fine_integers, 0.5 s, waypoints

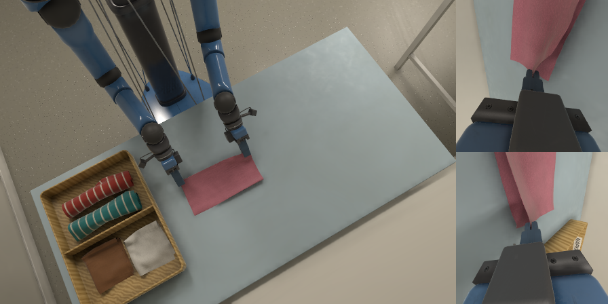R 552 -166 42, 68 -1 -73, 73 0 68, 2. L 576 107 44, 68 0 -73, -73 0 -68, 2. Base. Camera 932 -107 1318, -29 12 -95, 49 87 -4
55157,-16578,4195,17851,17755,7002,174,57575,10717,4405,-17857,17856,-7038,179,0,0,0

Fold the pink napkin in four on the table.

54885,-16655,2195,17846,17759,7004,195,57401,10814,2405,-17883,17868,-7022,0,3,-15,1
